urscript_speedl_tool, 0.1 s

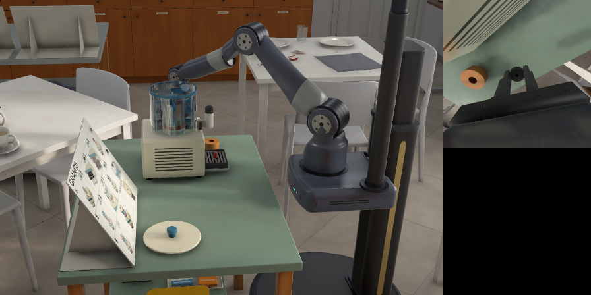R -144 891 2040, 0 100 0, -98 0 19, 28. Base. Camera 951, 1 43 90, 100 -1 0

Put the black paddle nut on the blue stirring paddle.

speedl(in_tool([0.010, 0.005, -0.243, 0.00, 0.00, 0.00]), a=5)
rq_move(255)
set_base([0.000, 0.000, 0.00])
